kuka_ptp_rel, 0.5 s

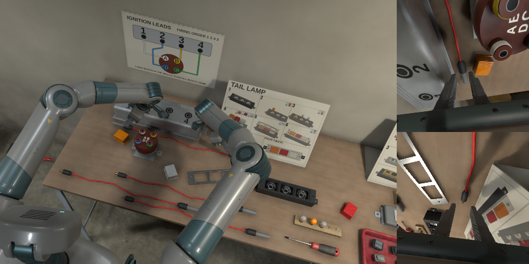R joints 106 26 -126 77 -93 91 -43, 718 -367 63, 0 -57 -82, 100 0 0, 37. L joints 105 1 -126 62 -76 89 -38, 725 109 61, 2 46 -89, -100 4 0, 30. Torso joints 617. Base. Camera -49 -296 1221, 57 7 -82, 25 -96 9

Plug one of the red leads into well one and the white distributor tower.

R: PTP_REL {A1 -2.10, A2 -0.43, A3 -0.24, A4 -1.25, A5 -0.68, A6 -1.23, A7 0.67}
L: PTP_REL {A1 -1.81, A2 -0.42, A3 -0.48, A4 -1.02, A5 -0.46, A6 -0.71, A7 0.96}
